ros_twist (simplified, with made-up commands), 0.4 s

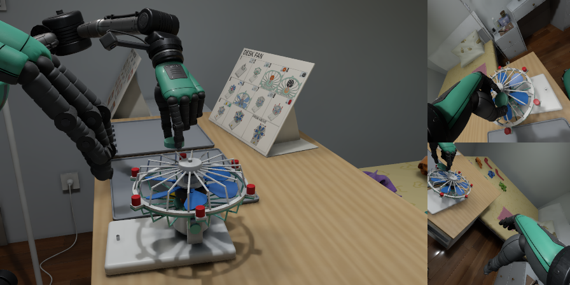R 420 -239 321, 0 0 -100, 91 42 0, 96, tips 15 -12 123, 21 106 124, 4 106 125, -13 107 122, -28 104 102. L 486 177 199, -2 0 -100, -47 89 1, 20, tips 15 -23 125, 15 -71 126, 7 -44 66, -10 -41 59, -21 -41 53. Base. Camera 574 -510 442, -2 94 -34, 100 2 -1

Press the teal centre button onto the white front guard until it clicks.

right_twist: {linear: {x: 0.000, y: 0.000, z: 0.000}, angular: {x: 0.00, y: 0.00, z: 0.00}}
right_gripper: {position: 0.096}
right_thumb: {thumb_x: 0.000, thumb_y: 0.000, thumb_z: 0.000}
right_index: {index_x: 0.000, index_y: 0.000, index_z: 0.000}
right_middle: {middle_x: 0.000, middle_y: 0.000, middle_z: 0.000}
right_ring: {ring_x: 0.000, ring_y: 0.000, ring_z: 0.000}
right_little: {little_x: 0.000, little_y: 0.000, little_z: 0.000}
left_twist: {linear: {x: 0.064, y: -0.086, z: -0.016}, angular: {x: 0.00, y: 0.00, z: 0.00}}
left_gripper: {position: 0.005}
left_thumb: {thumb_x: 0.000, thumb_y: 0.000, thumb_z: 0.000}
left_index: {index_x: 0.000, index_y: 0.000, index_z: 0.000}
left_middle: {middle_x: 0.000, middle_y: 0.000, middle_z: 0.000}
left_ring: {ring_x: 0.000, ring_y: 0.000, ring_z: 0.000}
left_little: {little_x: 0.000, little_y: 0.000, little_z: 0.000}
cmd_vel: {linear: {x: 0.000, y: 0.000}, angular: {z: 0.000}}
